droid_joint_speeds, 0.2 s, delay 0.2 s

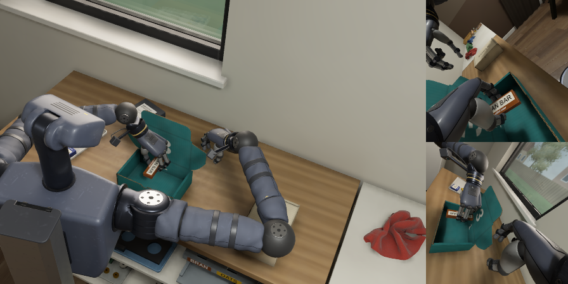R joints 75 93 -67 120 110 -49 -20, 449 -322 1007, 15 14 -98, 72 67 21, 45, tips 15 17 124, 24 77 125, 6 77 125, -10 40 66, -21 39 59. L joints 73 11 -76 93 86 -66 -29, 444 -130 901, 10 -2 -99, 24 97 0, 30, tips 15 -24 125, 24 -68 125, 6 -68 125, -10 -42 56, -22 -42 51. Torso joints 632. Base. Camera -668 -455 2160, 71 8 -70, 20 -98 8

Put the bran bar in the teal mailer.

[0.00, 0.00, 0.00, 0.00, 0.00, 0.00, 0.00, 0.53, 0.000, 0.000, 0.000, 0.000, 0.000, 0.000, 0.000, 0.000, 0.000, 0.000, 0.000, 0.000, 0.000, 0.000, 0.000, 0.02, -0.11, -0.04, -0.06, -0.08, 0.02, 0.05, 0.85, 0.000, 0.000, 0.000, 0.000, 0.000, 0.000, 0.000, 0.000, 0.000, 0.000, 0.000, 0.000, 0.000, 0.000, 0.000, 0.000, 0.000, 0.000, 0.00]
